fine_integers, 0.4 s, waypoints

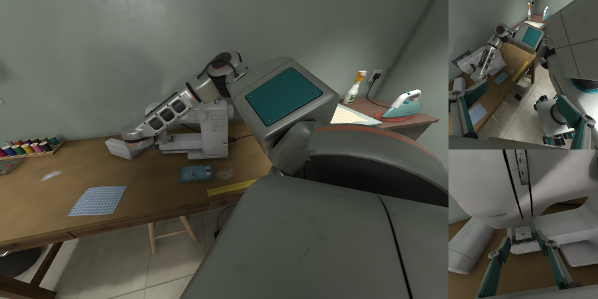R 747 -448 114, 49 -66 -58, -80 -59 0, 59. L 351 42 549, -10 -78 -62, -92 32 -24, 144. Camera 168 -74 520, 42 -68 -61, -85 -53 0
74653,-44761,11376,22071,-11134,11469,5901,35112,4208,54857,12847,-20475,8960,14400

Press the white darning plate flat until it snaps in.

69972,-38197,15440,22999,-11707,10173,8098,35117,4204,54859,12851,-20472,8962,14400
